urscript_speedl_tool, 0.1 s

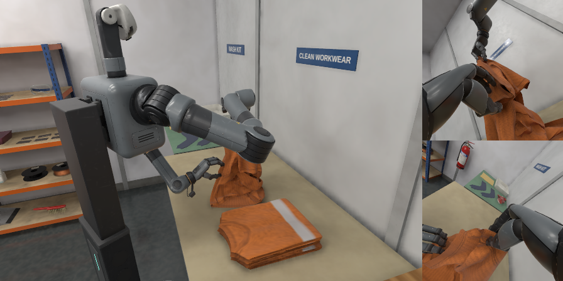R 93 433 1159, 0 100 9, -13 -9 99, 2, tips 15 33 125, 24 51 125, 6 52 126, -13 49 122. L 8 613 1112, 86 34 38, -31 94 -15, 37, tips 17 -19 124, 26 -77 125, 6 -68 125, -14 -67 121. Base. Camera 791, -2 38 92, 100 6 0

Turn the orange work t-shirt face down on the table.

speedl(in_tool([0.000, 0.000, 0.000, 0.00, 0.00, 0.00]), a=5) # right
rq_move(255) # right
set_thumb([0.000, 0.000, 0.000]) # right
set_index([0.000, 0.000, 0.000]) # right
set_middle([0.000, 0.000, 0.000]) # right
set_ring([0.000, 0.000, 0.000]) # right
speedl(in_tool([0.000, 0.000, 0.000, 0.00, 0.00, 0.00]), a=5) # left
rq_move(182) # left
set_thumb([0.000, -0.013, 0.000]) # left
set_index([-0.007, 0.021, 0.000]) # left
set_middle([0.000, 0.016, 0.000]) # left
set_ring([0.001, 0.016, 0.000]) # left
set_base([0.000, 0.000, 0.00])
